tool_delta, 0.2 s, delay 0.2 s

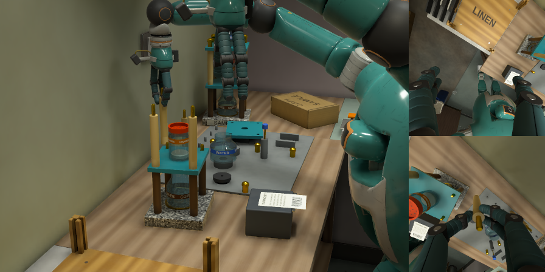R -118 431 1473, -1 100 0, -38 0 92, 10, tips 0 -14 145, 12 12 147, -12 14 146. L 35 235 919, 0 100 0, -16 0 99, 126, tips 0 75 145, 12 -74 147, -12 -74 147. Base. Camera 703, 0 34 94, 100 1 0

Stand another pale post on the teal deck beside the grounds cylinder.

R514447453500500500490t500520490i500483493m500485494 L500500500 B500500500
